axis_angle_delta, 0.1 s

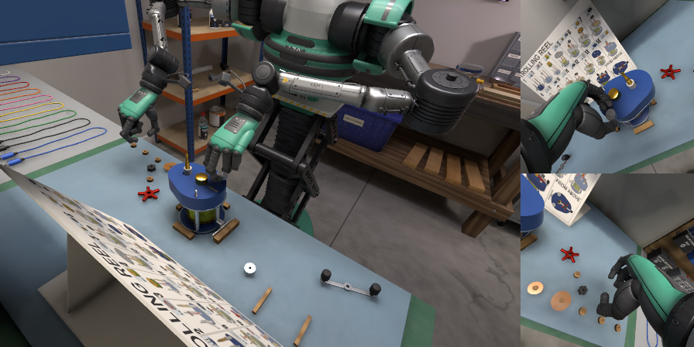R 483 -234 113, 0 0 -100, 100 -1 0, 18, tips 17 24 106, 17 70 108, 7 43 74, -10 41 66, -21 39 59. L 481 53 156, 2 -1 -100, -100 3 -2, 26, tips 15 -26 124, 24 -67 125, 7 -68 125, -10 -41 63, -21 -39 58. Base. Camera 857 358 525, -70 -38 -60, -56 82 12

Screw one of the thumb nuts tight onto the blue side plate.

right position: 0.0 0.0 0.0; gripper: 1.8; thumb: 0.0 0.0 0.0; middle: 0.0 0.0 -0.1; ring: 0.0 0.0 0.0; little: 0.0 0.0 -0.1
left position: 0.0 -0.1 -0.3; rotation: 0.02 0.00 1.00 30.5; gripper: 2.6; thumb: 0.0 0.0 0.0; index: 0.0 0.0 0.0; middle: 0.0 0.0 0.0; ring: 0.0 0.0 0.2; little: 0.0 0.0 0.1
base: 0.0 0.0 0.0
